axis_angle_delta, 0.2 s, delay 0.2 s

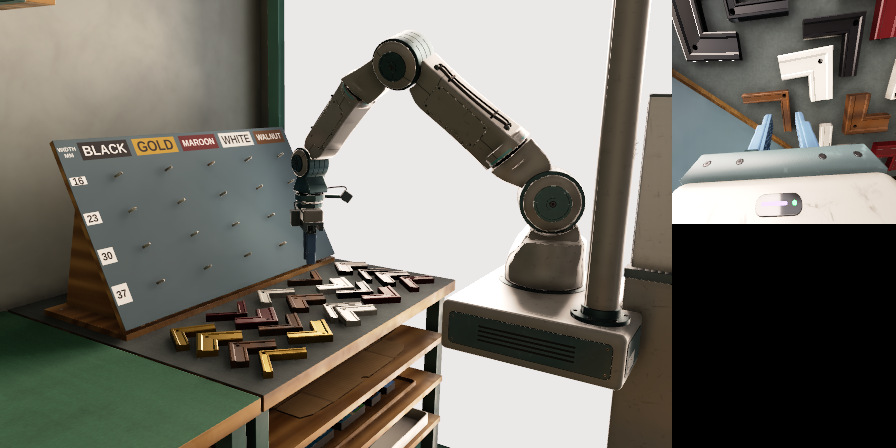R 601 27 69, 0 0 -100, -72 70 0, 32. Camera -277 1203 449, 55 -81 -20, -82 -57 1

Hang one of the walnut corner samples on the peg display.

position: 0.2 0.6 -3.9; rotation: -0.01 0.01 1.00 0.5
